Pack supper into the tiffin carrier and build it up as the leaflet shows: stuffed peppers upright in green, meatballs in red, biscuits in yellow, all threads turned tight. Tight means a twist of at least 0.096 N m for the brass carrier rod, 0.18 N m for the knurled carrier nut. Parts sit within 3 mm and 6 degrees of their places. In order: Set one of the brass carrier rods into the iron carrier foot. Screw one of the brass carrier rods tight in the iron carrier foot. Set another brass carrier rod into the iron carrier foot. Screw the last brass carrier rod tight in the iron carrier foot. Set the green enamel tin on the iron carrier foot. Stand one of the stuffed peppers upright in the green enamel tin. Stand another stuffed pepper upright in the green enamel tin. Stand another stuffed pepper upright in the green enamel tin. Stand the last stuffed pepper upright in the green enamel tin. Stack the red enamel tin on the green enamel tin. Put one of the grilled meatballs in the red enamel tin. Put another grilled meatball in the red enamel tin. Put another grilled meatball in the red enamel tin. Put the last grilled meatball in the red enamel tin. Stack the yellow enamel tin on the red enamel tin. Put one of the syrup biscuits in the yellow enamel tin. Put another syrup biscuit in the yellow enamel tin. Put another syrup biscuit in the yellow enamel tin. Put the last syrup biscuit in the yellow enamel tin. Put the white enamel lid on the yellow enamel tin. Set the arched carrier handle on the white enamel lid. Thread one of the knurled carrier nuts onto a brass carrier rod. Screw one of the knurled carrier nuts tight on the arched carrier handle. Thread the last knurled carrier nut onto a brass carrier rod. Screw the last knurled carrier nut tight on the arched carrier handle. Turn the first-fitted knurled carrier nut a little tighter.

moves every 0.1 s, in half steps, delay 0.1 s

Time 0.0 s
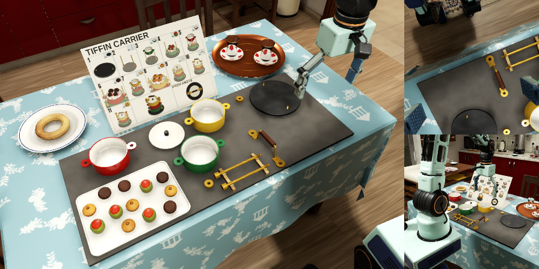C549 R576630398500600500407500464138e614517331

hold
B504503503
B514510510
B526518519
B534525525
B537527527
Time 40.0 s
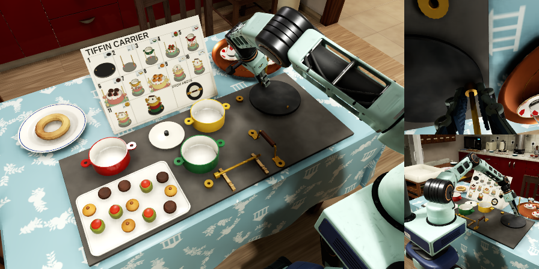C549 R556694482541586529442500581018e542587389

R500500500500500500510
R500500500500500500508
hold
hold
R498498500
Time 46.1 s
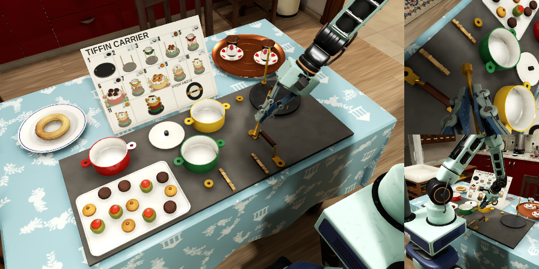C549 R545668413446583484416446504007e600534382

R559494571559442512500
R557494569559442512500
R557494571561442513500
R559492569559442512500
R559494571559442512500
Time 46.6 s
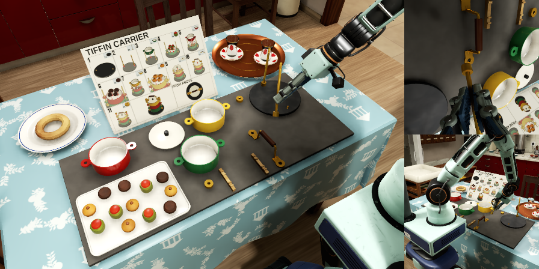C549 R562666432441581501440457433007e618537383

R555496568556444514500
R552502564554448514500
R542522550545458510500
R530542536533470506500
R515550519518484503500
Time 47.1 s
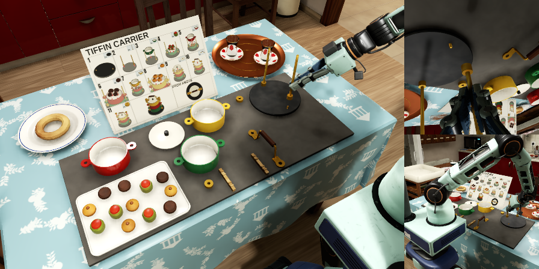C549 R576669448431572508483495402007e641550387

R507548507
R502530500502500500500
hold
hold
hold
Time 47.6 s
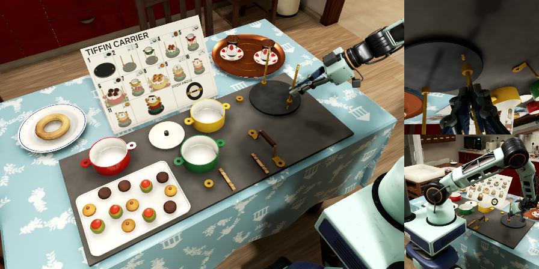C549 R577677450430571509488500401007e646560391

R497512504
R497524506
R497518504
hold
hold
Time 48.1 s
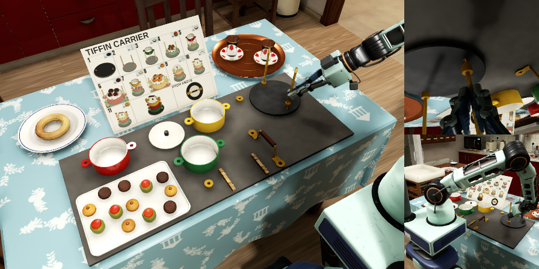C549 R577681451430571508488500401007e646562392

R500500500
hold
R500502500
R500502500500498502500
R502502500
R502504500
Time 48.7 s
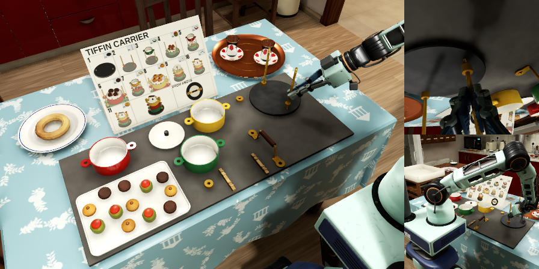C549 R577681451429570508489500401007e647563393

R500506498
R500508500
R498510500
R498510500
R498508500
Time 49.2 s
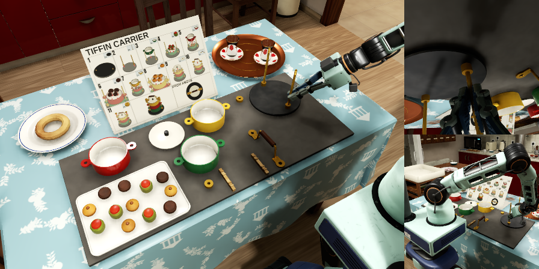C549 R577683451430571508489500401007e647565393

R498508500
R496512499
R496514499
R498500500
hold
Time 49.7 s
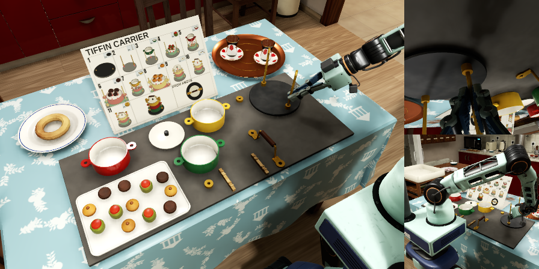C549 R577683451429570508489500401007e648566394

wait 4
R496500497
R497500495
hold
hold
hold
R496500497
R496502499500500500511
hold
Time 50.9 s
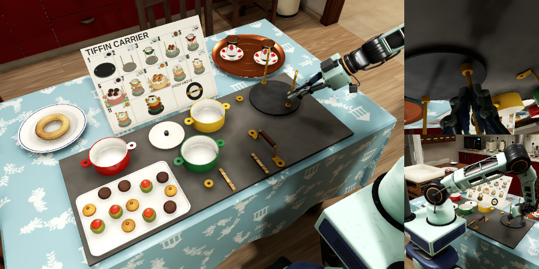C549 R577683451429570508488500401007e648565393

hold
hold
R502498502500496498500
R499496504502478488500
R497496506502454478500
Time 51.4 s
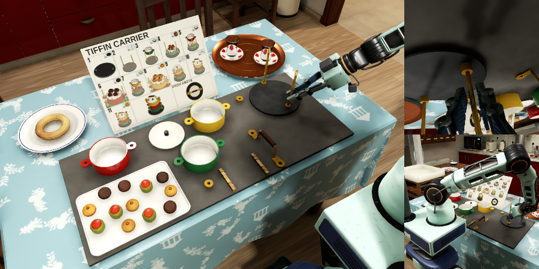C549 R577683450430571506491500400018e647565394

R492494509505428468500
R492494509510410465500
R491494505516404464500
R491494503522402465500
R492494501530402469500
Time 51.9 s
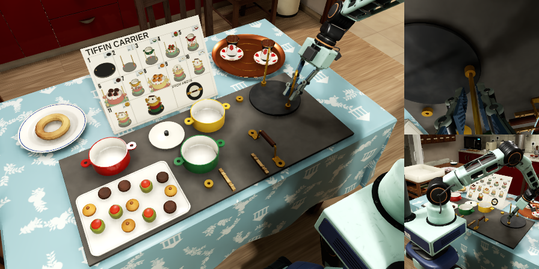C549 R575682452464589473562502422018e622564404

R492494499535400474500
R494494497537400484500
R496494497536404492500
R499496496533420498500
R499496496526442501500
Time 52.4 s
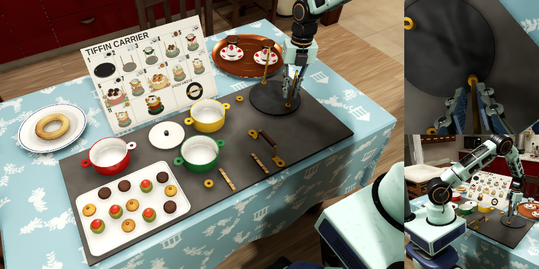C549 R573681452500600491600501503018e606555400

R499498496516470501500
hold
R500500500500500500500
hold
hold
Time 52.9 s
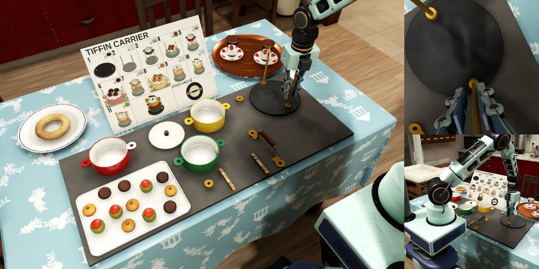C549 R573680451500600501597499523018e606549396

R504502501
R508502501500500500482
hold
hold
hold
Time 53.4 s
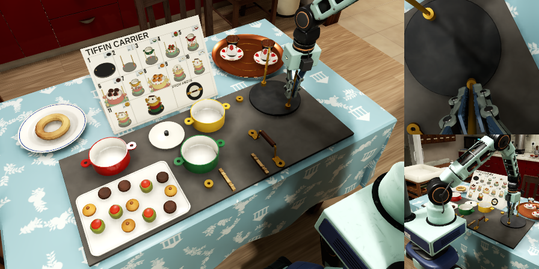C549 R574681451500600501597500523007e606549396

hold
hold
R500498500500508500500e492496499
R500498498500548502500e479494494
R500498498498588502500
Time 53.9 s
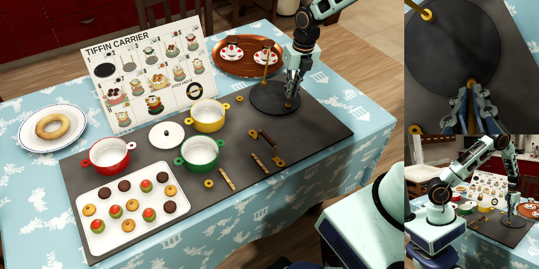C549 R574681451500600501599500516007e606549396

R500498500498608500500
R498498500500612500500
R498498500500612500500
R498498500500608500500
R498498500500610500500
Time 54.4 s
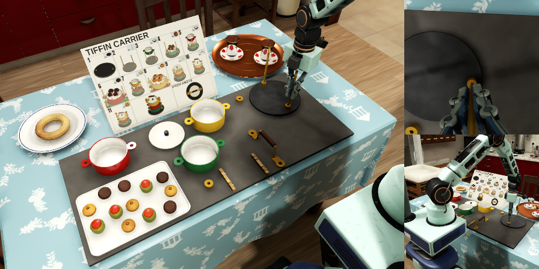C549 R575681451499600500572500431007e597547394

R496498499500612500500
R496498501500612500500
R496498501500612500500e451500489
R496498501500610500500
R496498501500612500500
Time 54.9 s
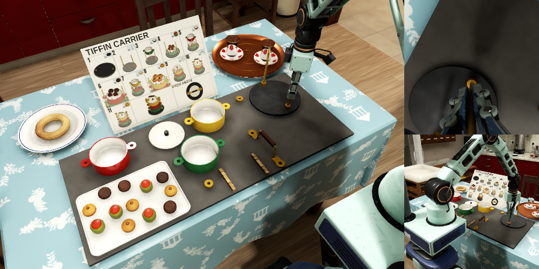C549 R575681451500600500465499406007e586546392

R495498503500610500500
R495498503500610500500
R497498504502610500500
R497498504502610500500
R497498504502612500500
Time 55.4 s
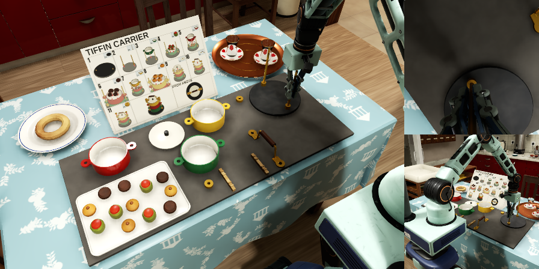C549 R575681450500600499401500485007e575548389

R497498504500612500500
R497498504500612500500e455518488
R499498504500612500500
R499498504502612498500
R499498504502610498500
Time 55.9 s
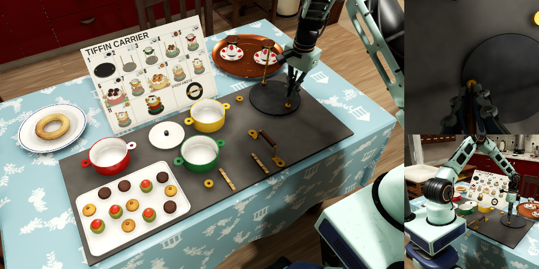C549 R574681450499600499440500580007e564552387

R500498502500610500500
R500498502500612500500
R500498502500612500500
R500498502500612500500e462528487
R500498500500612498500
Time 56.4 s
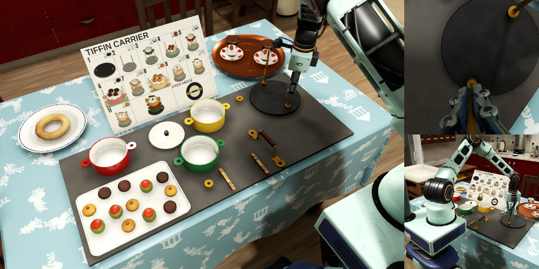C549 R574681451499600499530501595007e555557385

R500498500500612498500
R500498500500610500500
R498498500500602500510
R498498500500564500500
hold
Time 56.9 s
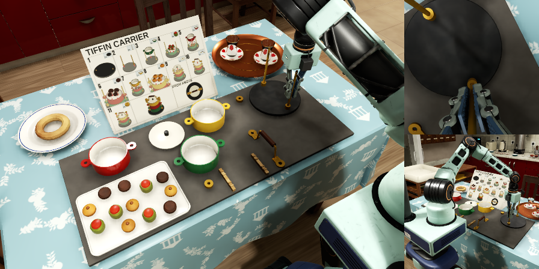C549 R574681451500600500599500517012e546564382

hold
hold
hold
R500502498500454498500
R500500498500406498500e515484505
R502498500500388500500
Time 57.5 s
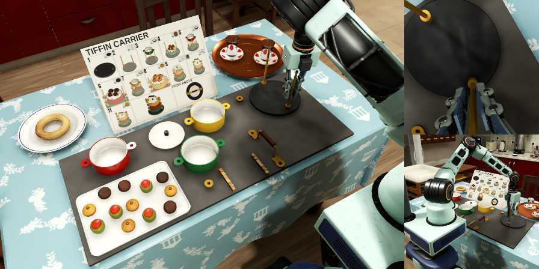C549 R574681451500600500596500526017e547564382

R502500500500388500500
R500500500500390500500
R500500500500390500500
R500500500500388500500
R500500500500390498500e527482509
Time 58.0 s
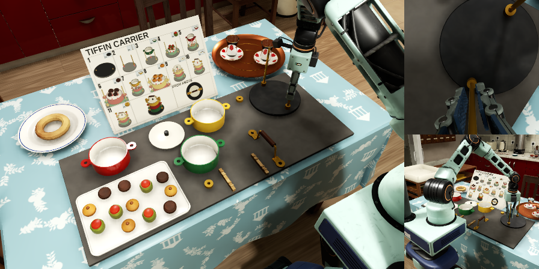C549 R574681451500600500524500597017e555557384

R500498500500390498500
R500500500500388500500
R502500500500390500500
R502500500498390500500
R500498500498390500500
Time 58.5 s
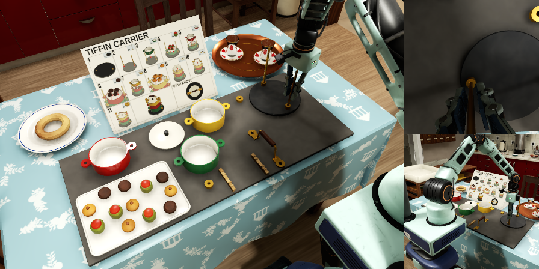C549 R574681451500600500426500568017e564551387

R500500500500390500500
R500500500500390500500e533488508
R500500500500388500500
R500500500500390500500
R500500500500390500500
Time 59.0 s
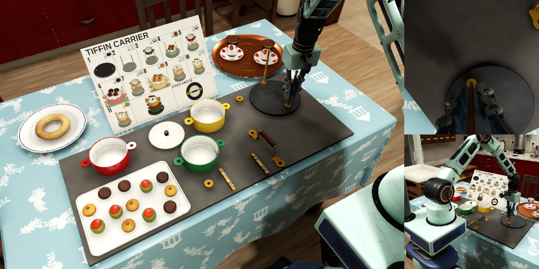C549 R574681451500600500405500468017e575548389

R500500500500390500500
R500500500498392500500
R500500498498392500500
R500500498500388500500
R502500500500388500500e533498508
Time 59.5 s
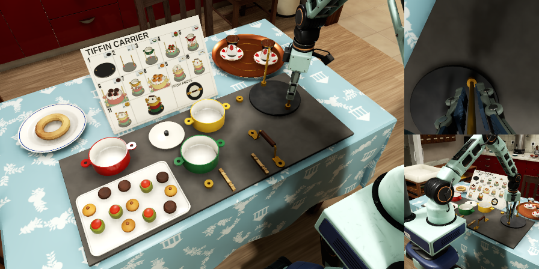C549 R574681451500600499481499402017e586546392

R502500500500390500500
R500500500500390500500
R500500500500388500500
R500500498500390500500
R500502500500392500500
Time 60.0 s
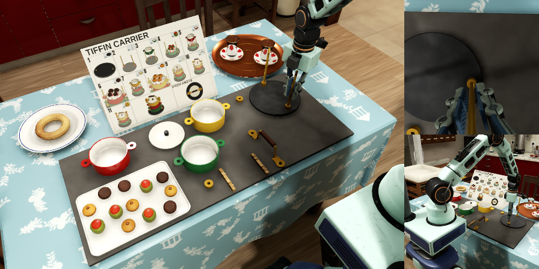C549 R574681451500600500578500437017e596547394

R500502500500390500500
R500500500500396500500
R500500500500436500500
R500500500
R500500500500498500500
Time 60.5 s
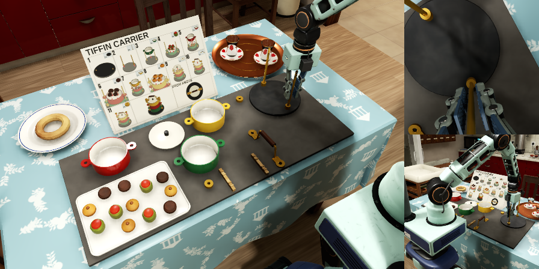C549 R574681451500600500598500522017e606549396

hold
R500500500500500500483
hold
hold
R500500500
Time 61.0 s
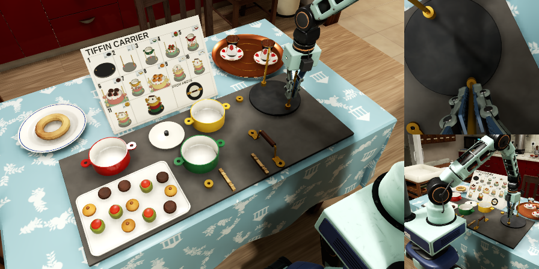C549 R574681451500600500597500523007e606549396

R500500500500508500500
R500500500500548500500
R500500500500590500500e463492492
R500500500500608500500
R500500500500612500500
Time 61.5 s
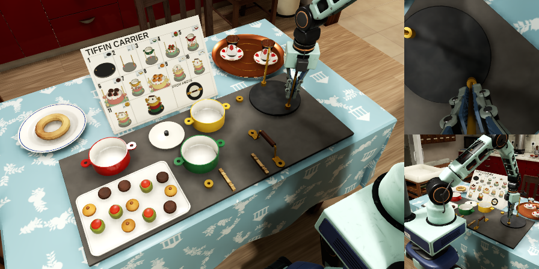C549 R574681451500600500597500477007e602548395

R500500500500610500500
R500500500500608500500
R500500500500610498500
R500498500500612498500
R500498500500612500500e453498488
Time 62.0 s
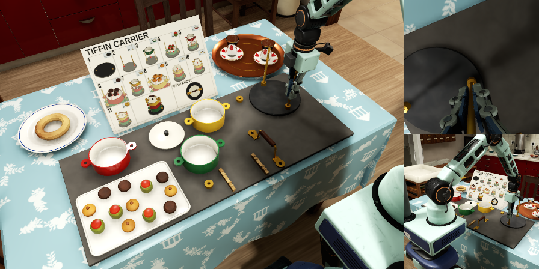C549 R574681451500600500527500404007e592546393

R500498500500610500500
R500498500500610500500
R500498500500612500500
R500498500500610500500
R500498500500610498500
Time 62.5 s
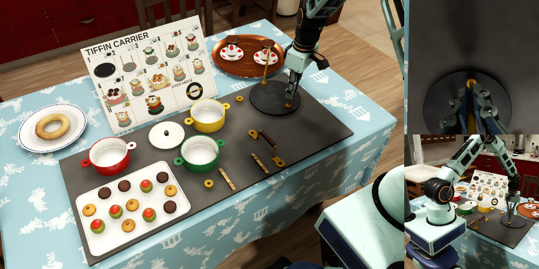C549 R575681451500600500429499430007e581547391

R500498500500610498500
R500498500500610500500
R500498500500610500500
R500500500500612500500e456516486
R500500500500612500500
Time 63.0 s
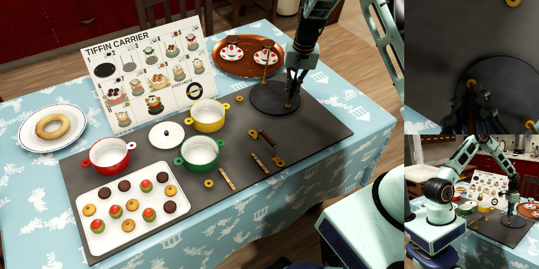C549 R575681451500600499402500517007e570549388

R500500500500610500500
R500500500500610498500
R498500500500610498500
R498500500500612500500
R500500500500610500500
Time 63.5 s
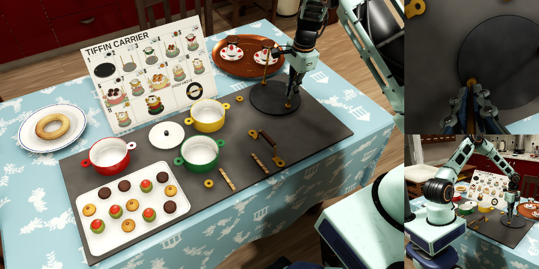C549 R575681451500600499478501597007e560554386

R500500500500612500500e460524487
R500500500500610498500
R498500500500610498500
R498500500500610500500
R500500500500610500500
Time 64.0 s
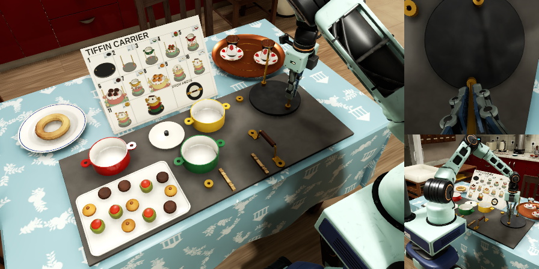C549 R575681451500600499567500574007e550561383

R498500500500604500510
R498500500500564500500
R500500498500522500500
hold
hold
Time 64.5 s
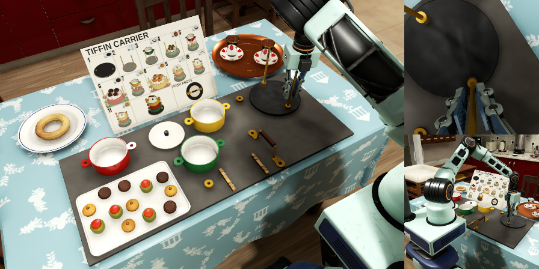C549 R574681451500600500599500512017e546565382

R500500500
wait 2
R500500500500452498500e504496501
R500500500500406498500
R500498500500390500500
R502500500500388500500
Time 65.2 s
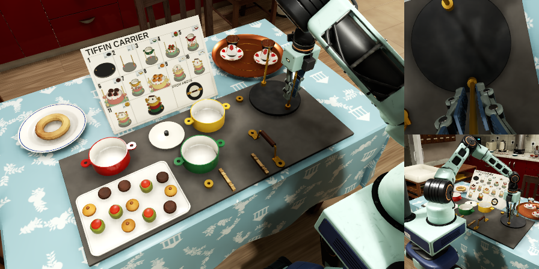C549 R574681451501600500589500546017e547563382

R502500500500388500500e527476509
R500500500500390500500
R500500500500388500500
R500498500500390500500
R500498500500388500500
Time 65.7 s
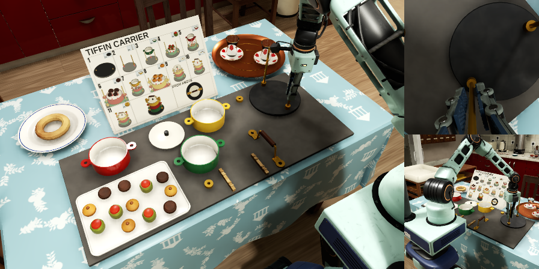C549 R575681451500600500492500600017e556556385

R500500500500388500500
R500500500500390498500
R500500500500388498500
R500498500498390500500e533488510
R500500500498390500500
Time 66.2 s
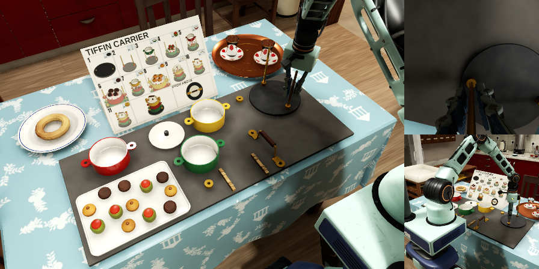C549 R574681451501600500409501541017e566550387

R500500500500390500500
R500498500500388500500
R500500500498388500500
R500500502500390500500
R500500500500388500500
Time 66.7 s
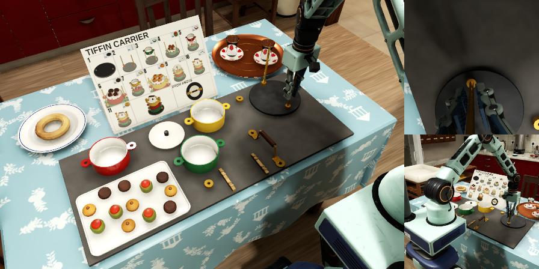C549 R574681451500600500420500441017e577547390

R500500498500388500500
R500500500498390500500e533498508
R500500500498390500500
R500500500500390500500
R502500500500388500500
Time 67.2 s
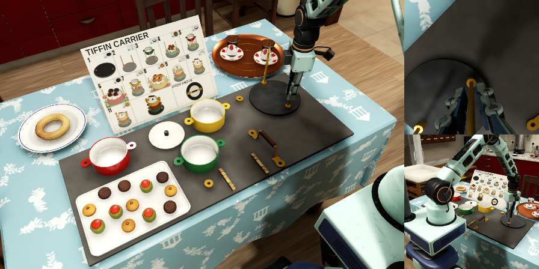C549 R574681451500600499502499400017e587546392

R500500500500390500500
R500500500500392500500
R500500500500390500500
R500500500498390500500
R500500500498388500500
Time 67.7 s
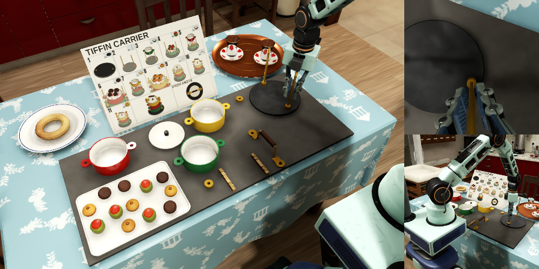C549 R574681451500600500593500464017e598547394

R500500500500398500500e529506507
R500500500500436500500
R500500500500480500500
hold
hold
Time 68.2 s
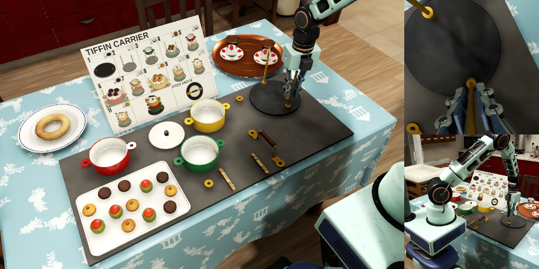C549 R574681451501600500597499523017e605549396

R498500500500500500483
R498502500
hold
hold
R500502498500508500500
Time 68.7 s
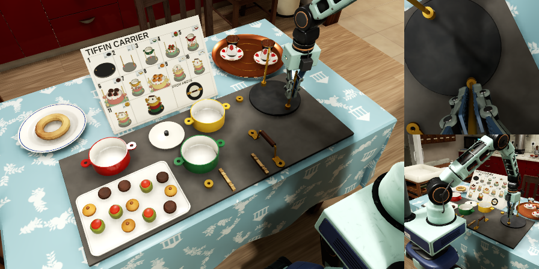C549 R574681451501600500597499523007e605549396

R500502498500548502500
R500502498500590502500
R498502498500608500500
R498502498500610500500
R498502500500612500500
